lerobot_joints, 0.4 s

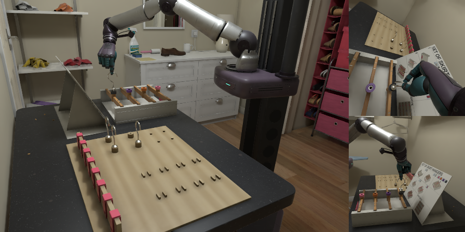R joints 28 64 -23 46 54 93 -123, 594 -271 948, 0 1 -100, 27 96 1, 0, tips 15 40 124, 17 52 125, 6 44 69, -9 37 63, -20 39 55. Torso joints 692. Base. Camera 649 987 1223, -27 -89 -37, -96 28 3
{"j1.pos": 28.0, "j2.pos": 64.4, "j3.pos": -23.1, "j4.pos": 45.9, "j5.pos": 53.9, "j6.pos": 92.9, "j7.pos": -123.4, "grip.pos": 0, "thumb_x.pos": 14.9, "thumb_y.pos": 39.9, "thumb_z.pos": 124.3, "index_x.pos": 17.1, "index_y.pos": 52.0, "index_z.pos": 125.4, "middle_x.pos": 6.4, "middle_y.pos": 43.8, "middle_z.pos": 68.5, "ring_x.pos": -9.4, "ring_y.pos": 36.8, "ring_z.pos": 62.5, "little_x.pos": -20.4, "little_y.pos": 39.4, "little_z.pos": 55.2, "t1.pos": 692.4, "forward.pos": 0.0, "left.pos": 0.0, "turn_left.pos": 0.0}

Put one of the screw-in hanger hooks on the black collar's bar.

{"j1.pos": 28.0, "j2.pos": 64.6, "j3.pos": -23.0, "j4.pos": 46.1, "j5.pos": 53.9, "j6.pos": 92.5, "j7.pos": -123.6, "grip.pos": 0, "thumb_x.pos": 15.8, "thumb_y.pos": 49.0, "thumb_z.pos": 121.3, "index_x.pos": 18.4, "index_y.pos": 43.0, "index_z.pos": 122.1, "middle_x.pos": 6.4, "middle_y.pos": 43.8, "middle_z.pos": 68.8, "ring_x.pos": -9.5, "ring_y.pos": 36.7, "ring_z.pos": 62.5, "little_x.pos": -20.5, "little_y.pos": 40.1, "little_z.pos": 56.0, "t1.pos": 692.4, "forward.pos": 0.1, "left.pos": 0.1, "turn_left.pos": 0.0}
